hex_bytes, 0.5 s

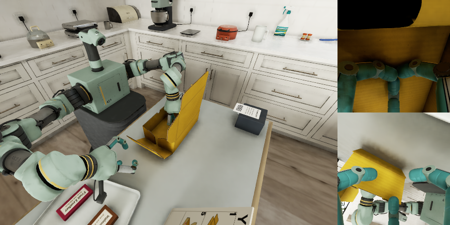R -147 458 304, 39 68 62, -85 0 53, 53, tips 0 -36 139, 29 17 137, -29 17 137. L 36 544 547, 12 98 -17, 99 -13 -5, 4, tips 0 13 130, 7 1 125, -9 -5 129. Base. Camera 555, 0 64 76, 100 1 0

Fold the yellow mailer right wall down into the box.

8057B38547FD7ADC7F9B38007FA7F282381480C7DB81780A800800800800800800ED4800800800800800800800800800800800800
